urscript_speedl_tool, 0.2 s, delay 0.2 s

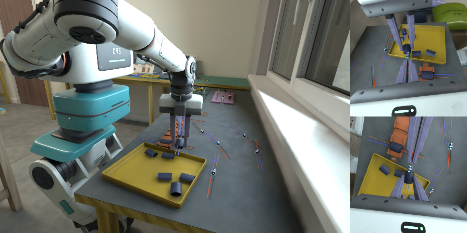R 26 306 585, 1 99 10, 99 0 -12, 30. L 34 307 657, -8 72 -69, -99 0 12, 5. Base. Camera 378, 1 34 94, 100 -3 0

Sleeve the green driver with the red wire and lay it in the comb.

speedl(in_tool([0.000, 0.000, 0.000, 0.00, 0.00, 0.00]), a=5) # right
rq_move(200) # right
speedl(in_tool([0.045, -0.001, 0.034, 0.00, 0.00, 0.00]), a=5) # left
rq_move(241) # left
set_base([0.000, 0.000, 0.00])
